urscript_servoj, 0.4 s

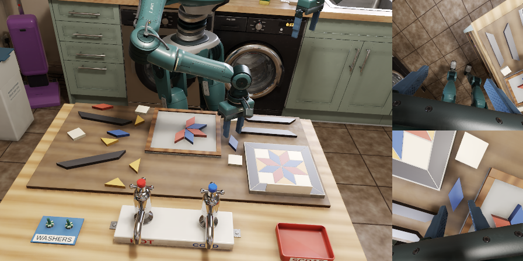R joints 56 48 -79 93 -114 77 59, 454 -251 859, 0 0 -100, -24 -97 0, 41. L joints 97 42 -89 111 97 -94 69, 416 148 1110, 0 0 -100, 0 -100 0, 110. Torso joints 490. Base. Camera 981 -984 1546, -54 57 -61, 69 72 5
servoj([0.9743, 0.8326, -1.3723, 1.6179, -1.9811, 1.3434, 1.0332]) # right
rq_move(159) # right
servoj([1.7006, 0.7319, -1.5539, 1.9373, 1.6981, -1.6330, 1.2098]) # left
rq_move(0) # left
set_torso([0.490])
set_base([0.000, 0.000, 0.0000])

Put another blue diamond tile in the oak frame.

servoj([0.9514, 0.8045, -1.3806, 1.5576, -1.9976, 1.3055, 1.0125]) # right
set_base([0.000, 0.000, -0.0001])
